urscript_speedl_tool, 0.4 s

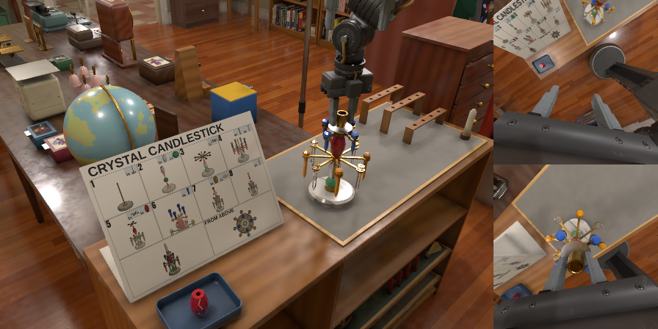R 232 481 906, 0 100 0, 96 0 27, 36. L 153 158 590, 0 100 0, 100 0 -9, 62. Camera 728, 0 56 83, 100 1 0

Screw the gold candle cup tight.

speedl(in_tool([0.000, 0.001, -0.001, 0.00, 0.00, -0.01]), a=5) # right
rq_move(204) # right
speedl(in_tool([0.000, 0.000, 0.000, 0.00, 0.00, 0.00]), a=5) # left
rq_move(110) # left
